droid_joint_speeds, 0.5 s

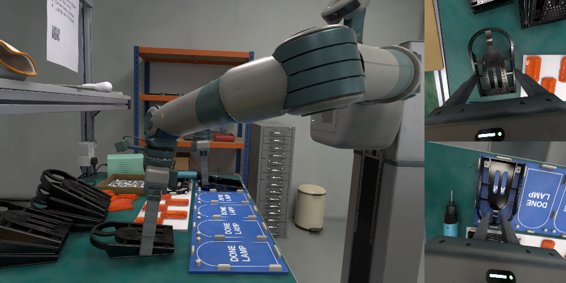R joints 91 33 -112 112 -92 71 77, 517 -141 34, -9 0 -100, -1 100 0, 31. L joints 84 48 -101 97 76 -72 62, 649 311 33, 13 3 -99, 15 -99 -1, 111. Torso joints 652. Base. Camera 531 885 328, -4 -99 -13, -100 3 4

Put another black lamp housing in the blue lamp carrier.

[0.01, 0.29, 0.34, -0.14, 0.57, -0.22, -0.44, 0.76, 0.01, 0.17, 0.22, 0.22, 0.37, 0.28, -0.55, 0.22, 0.003, 0.000, 0.000, 0.000]
